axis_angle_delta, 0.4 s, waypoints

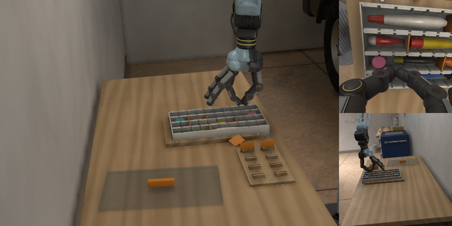R 426 -145 87, 8 -4 -100, 92 -38 9, 0, tips 0 -10 176, 30 110 168, 0 9 178, -30 110 168. Camera 1320 1208 723, -39 -84 -38, -89 45 -7

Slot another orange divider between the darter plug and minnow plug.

position: 2.2 2.2 1.0; rotation: 0.00 0.00 1.00 18.3; gripper: 2.5; thumb: 0.0 -1.7 0.0; index: 0.0 1.3 -1.0; middle: 0.0 1.6 0.0; ring: 0.0 1.4 -1.0
